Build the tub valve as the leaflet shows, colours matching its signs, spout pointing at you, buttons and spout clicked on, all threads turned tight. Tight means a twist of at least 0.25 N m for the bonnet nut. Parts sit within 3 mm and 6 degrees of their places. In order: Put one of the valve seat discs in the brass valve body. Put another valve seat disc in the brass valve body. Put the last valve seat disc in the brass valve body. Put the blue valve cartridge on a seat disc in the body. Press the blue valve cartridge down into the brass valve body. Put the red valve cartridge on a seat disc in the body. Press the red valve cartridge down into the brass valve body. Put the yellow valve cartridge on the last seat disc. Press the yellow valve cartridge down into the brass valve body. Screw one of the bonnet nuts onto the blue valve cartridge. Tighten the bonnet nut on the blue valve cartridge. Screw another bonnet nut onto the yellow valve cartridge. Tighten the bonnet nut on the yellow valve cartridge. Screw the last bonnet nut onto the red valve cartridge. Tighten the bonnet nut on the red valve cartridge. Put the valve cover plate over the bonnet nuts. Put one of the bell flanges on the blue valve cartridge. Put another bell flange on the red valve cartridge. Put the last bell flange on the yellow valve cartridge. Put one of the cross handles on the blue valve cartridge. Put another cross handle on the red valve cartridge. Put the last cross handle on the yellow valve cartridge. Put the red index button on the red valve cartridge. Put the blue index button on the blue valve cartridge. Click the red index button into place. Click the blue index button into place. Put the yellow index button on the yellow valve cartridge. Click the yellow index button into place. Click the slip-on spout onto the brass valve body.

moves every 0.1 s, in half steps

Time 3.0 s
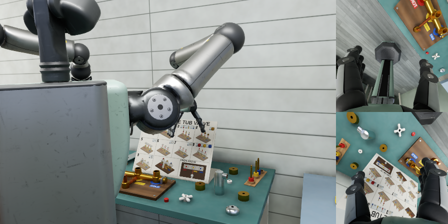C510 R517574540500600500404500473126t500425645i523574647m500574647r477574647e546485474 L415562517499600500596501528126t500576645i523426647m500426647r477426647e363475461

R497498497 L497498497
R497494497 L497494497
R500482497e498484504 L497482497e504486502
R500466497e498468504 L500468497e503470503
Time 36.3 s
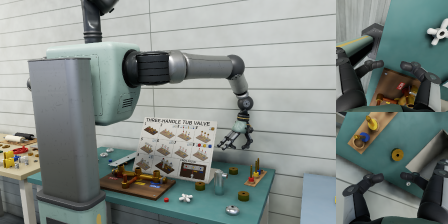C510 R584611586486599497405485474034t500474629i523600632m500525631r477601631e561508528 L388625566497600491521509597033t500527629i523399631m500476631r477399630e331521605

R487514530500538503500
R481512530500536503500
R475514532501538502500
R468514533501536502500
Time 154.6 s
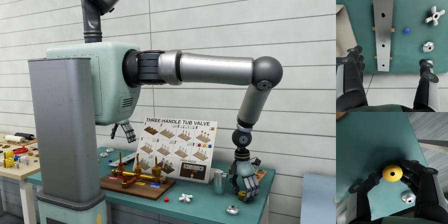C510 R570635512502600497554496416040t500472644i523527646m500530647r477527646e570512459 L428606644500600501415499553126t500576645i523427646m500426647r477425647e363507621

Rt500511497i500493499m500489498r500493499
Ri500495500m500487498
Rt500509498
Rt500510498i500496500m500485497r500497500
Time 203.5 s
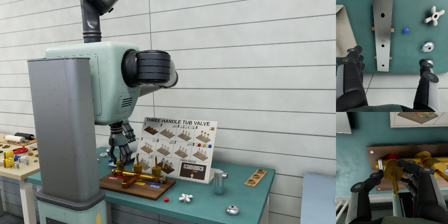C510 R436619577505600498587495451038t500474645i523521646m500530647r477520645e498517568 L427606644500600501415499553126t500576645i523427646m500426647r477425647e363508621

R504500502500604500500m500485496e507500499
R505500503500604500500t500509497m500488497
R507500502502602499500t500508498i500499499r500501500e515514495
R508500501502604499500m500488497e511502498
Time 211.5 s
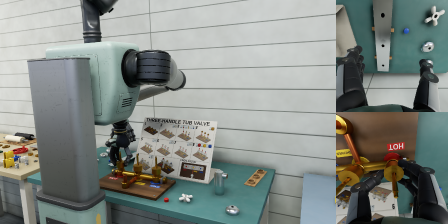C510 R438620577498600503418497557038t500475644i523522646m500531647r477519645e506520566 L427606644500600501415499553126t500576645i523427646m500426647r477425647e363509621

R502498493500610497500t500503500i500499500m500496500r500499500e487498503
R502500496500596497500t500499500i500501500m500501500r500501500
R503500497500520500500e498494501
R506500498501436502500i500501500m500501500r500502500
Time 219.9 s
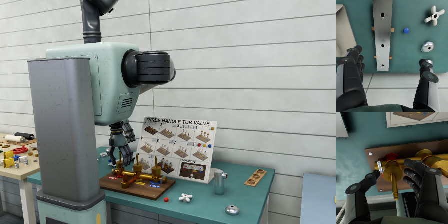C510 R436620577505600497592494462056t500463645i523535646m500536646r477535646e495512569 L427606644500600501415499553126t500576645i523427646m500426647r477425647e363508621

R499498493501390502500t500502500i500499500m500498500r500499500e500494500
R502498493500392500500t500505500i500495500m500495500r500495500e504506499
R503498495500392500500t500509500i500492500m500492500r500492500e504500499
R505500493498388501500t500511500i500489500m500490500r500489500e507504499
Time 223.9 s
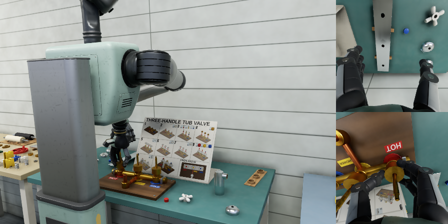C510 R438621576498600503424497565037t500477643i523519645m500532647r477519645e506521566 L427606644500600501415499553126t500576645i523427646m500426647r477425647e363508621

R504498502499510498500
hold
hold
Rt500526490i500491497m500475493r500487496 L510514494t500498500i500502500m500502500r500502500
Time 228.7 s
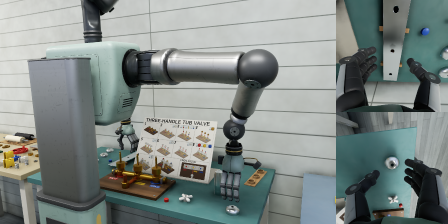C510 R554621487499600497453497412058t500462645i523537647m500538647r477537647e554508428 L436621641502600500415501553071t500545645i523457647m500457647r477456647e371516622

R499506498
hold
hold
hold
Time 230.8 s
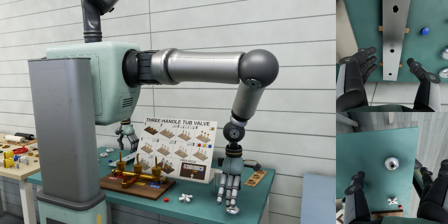C510 R554622487499600497454497411126t500425645i523603629m500574647r477603629e555508428 L436621641502600500415501553071t500545645i523457647m500457647r477456647e371516622

L495534497
L496546495
L496546495t500499500i500501500m500501500r500501500
L497538497t500496500i500504500m500504500r500504500
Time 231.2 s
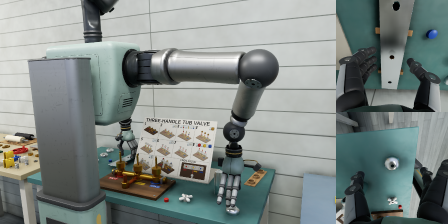C510 R554622487499600497454497411126t500424645i523603629m500574647r477603629e555508428 L435631640502600500415501553070t500545645i523457647m500457647r477457647e373521621

L496528498t500492500i500508500m500508500r500508500
L497514500t500489500i500511500m500510500r500511500
Lt500498500i500501500m500501500r500501500
Lt500495499i500502499m500502499r500502499
Lt500491498i500504499m500504499r500503499
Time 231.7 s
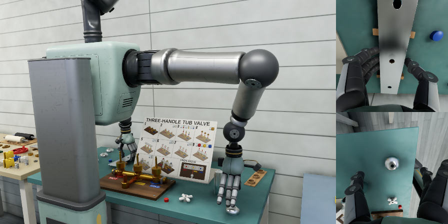C510 R554622487499600497454497411126t500424645i523603629m500574647r477603629e555508428 L435634640502600500415501553055t500537645i523464646m500464646r477464646e373524621

Lt500487497i500507499m500507499r500507499
hold
Lt500486497i500509499m500509499r500509499
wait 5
L497494500
L499488498
L499478498
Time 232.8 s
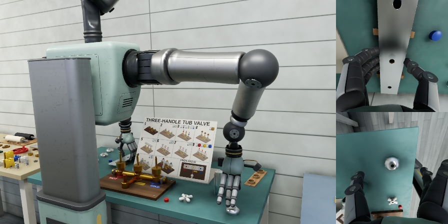C510 R554622487499600497454497411126t500424645i523603629m500574647r477603629e555508428 L435632640502600500415502553053t500536644i523465646m500465646r477465646e373523621

L497472500
L499470498
L499468498
L500476500
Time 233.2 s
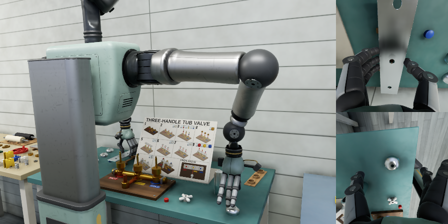C510 R554622487499600497454497411126t500424645i523603629m500574647r477603629e555508428 L435626640502600500415501553053t500536644i523465646m500465646r477465646e371520621

hold
hold
hold
L496476498
L495452494
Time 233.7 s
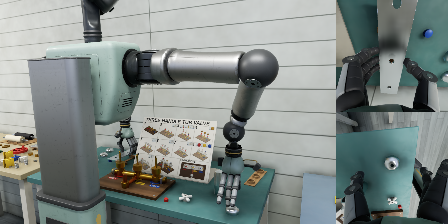C510 R554622487499600497454497411126t500424645i523603629m500574647r477603629e555508428 L435624640502600500415501553053t500536644i523465646m500465646r477465646e371519621

L492430488e481460503
L486420475e474458501
L477414459e463454497
Re501506504 L466418439e458444494
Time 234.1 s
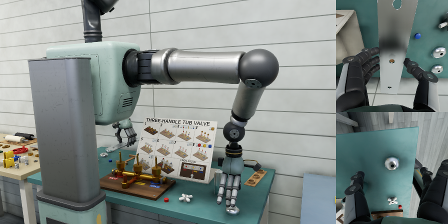C510 R554622487499600497454497411126t500424645i523603629m500574647r477603629e555508428 L433608635502600500415501553053t500536644i523465646m500465646r477465646e364510621

L457434423e452438491
L452450412497500500500e451454487
L453464406497502500500e456472486
L457478408497508500500e470478487
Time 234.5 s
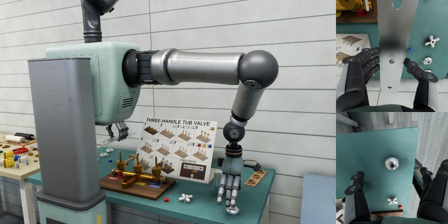C510 R554622487499600497454497411126t500424645i523603629m500574647r477603629e554508428 L424597617502600500416502553053t500536644i523465646m500465646r477465646e354500618

L472480410498528501500e490470495
L495480415500550500500e518474503
L530476418500566500500e556478515
L561474423500576500500e593478522
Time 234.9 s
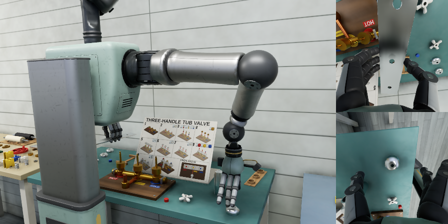C510 R554622487499600497454497411126t500424645i523603629m500574647r477603629e555509428 L423593599502600500437501578053t500536644i523465646m500465646r477465646e357495619

L586476444500580500500e622476519
L598482460500578500500e625476510
L606488469500580500500
L602498475500576500500
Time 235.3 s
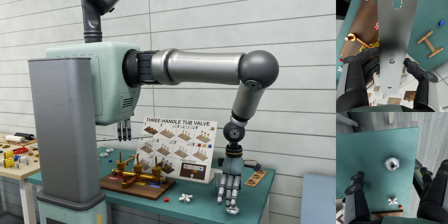C510 R554622487499600497454497411126t500424645i523603629m500574647r477603629e555508428 L444589589500600499492501600053t500536644i523465646m500465646r477465646e384490622

L588518479499572498500
L566536485499560498500
L539544490500550497500
L515540495502536499500
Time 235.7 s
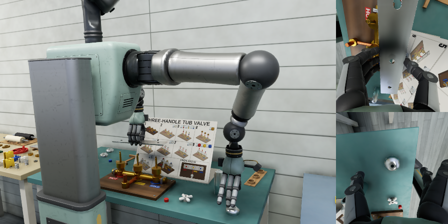C510 R554622487499600497454497411126t500424645i523603629m500574647r477603629e555508428 L460596586499600498538502592053t500536644i523465646m500465646r477465646e402494620

L500524500502520499500
L497506500
hold
hold
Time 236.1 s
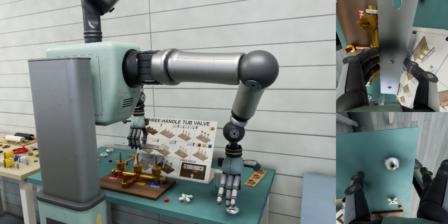C510 R554622487499600497454497411126t500424645i523603629m500574647r477603629e555508428 L460599586499600499547502588053t500536644i523465646m500465646r477465646e403496620

hold
Rt500504501m500497500 L496498483e510496496
Rt500508501m500493500 L493500464e519498494
Rt500511500m500490500 L491500450
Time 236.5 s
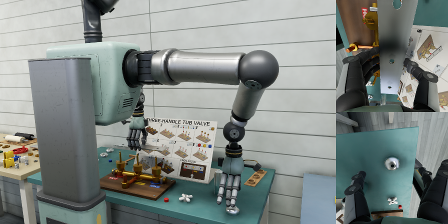C510 R554622487499600497454497411121t500430646i523603629m500568647r477603629e555508428 L460600581500600499546501589053t500536644i523465646m500465646r477465646e405496619

Rt500511499m500490499 L491500444
Rt500509499m500490499 L491500441
Rt500507500m500490500 L491502441
Rt500506500m500490500 L492510454497498500500
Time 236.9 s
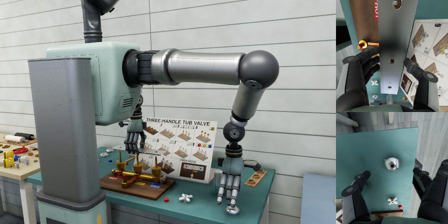C510 R554622487499600497454497411098t500440645i523603629m500556647r477603629e555508428 L459601569500600499546501589053t500536644i523465646m500465646r477465646e412498617

Rt500506500m500489500 L494516468
Rt500507500m500488498 L496518483500500500500
Rt500508500m500489495 L496518493
Rt500508500m500495498
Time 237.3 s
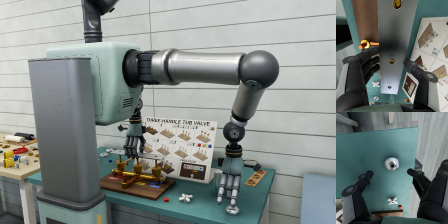C510 R554622487499600497454497411076t500447645i523603629m500541644r477603629e555508428 L459605566499600498546502589053t500536644i523465646m500465646r477465646e415501617

Rt500508499m500497497
Rt500509496
Rt500502498m500498499
Rt500502501i500498501m500492498r500498501
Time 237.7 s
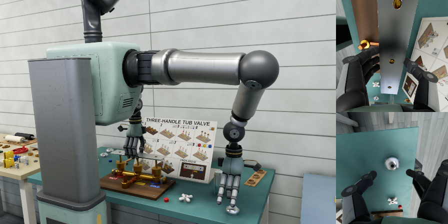C510 R554622487499600497454497411067t500455643i523603629m500539642r477603629e555508428 L459605566500600498546502589053t500536644i523465646m500465646r477465646e415502617

Rt500499502i500499500m500500499r500499500
Rt500503497i500500499
Rt500505500i500501499m500499500r500501499
Rt500501499i500501499m500502501r500501499
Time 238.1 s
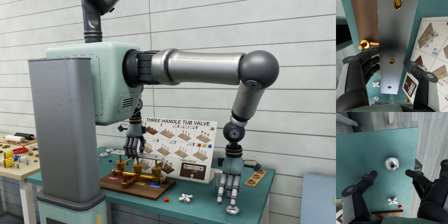C510 R554622487499600497454497411062t500457643i523602629m500537641r477602629e555508428 L459605566500600498546502589053t500536644i523465646m500465646r477465646e415502617

Rt500501499i500501500m500501500r500501500 L497502500
Rt500505500i500500501m500494499r500499501 L499504498
Rt500510499i500496504m500486497r500495504 L499506498
Rt500500497i500499501m500503500r500499500 L497506500
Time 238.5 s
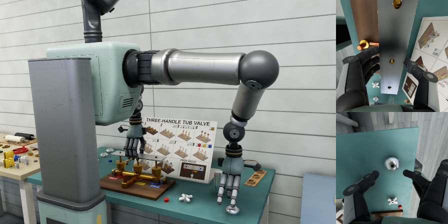C510 R554622487499600497454497411050t500462643i523601631m500530640r477599631e555508428 L459606566500600498546502589053t500536644i523465646m500465646r477465646e415503617

Rr500502498 L497510500
Ri500502498r500503498 L496514498
Rr500501500 L496522498
Rr500501500 L497526500
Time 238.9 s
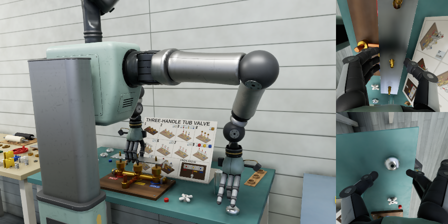C510 R554622487499600497454497411063t500459640i523602629m500540641r477603629e555508428 L459611566500600498546502589053t500536644i523465646m500465646r477465646e415505616

L497528500e506514498
L497526500
L499520498
L499514498
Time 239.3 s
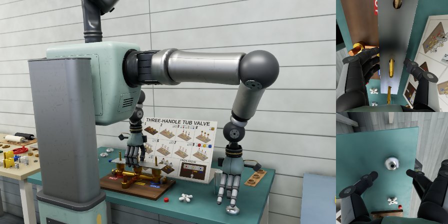C510 R554622487499600497454497411064t500458640i523603629m500540641r477602630e555508428 L459616566500600498546502589053t500536644i523465646m500465646r477465646e417509616

L496508498
L497504500
L497500500
hold
hold
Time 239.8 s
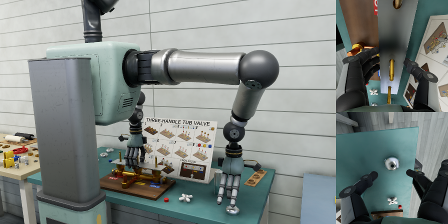C510 R554622487499600497454497411064t500458640i523603629m500540641r477602630e555508428 L459617566500600498546502589053t500536644i523465646m500465646r477465646e417510616

hold
hold
hold
hold
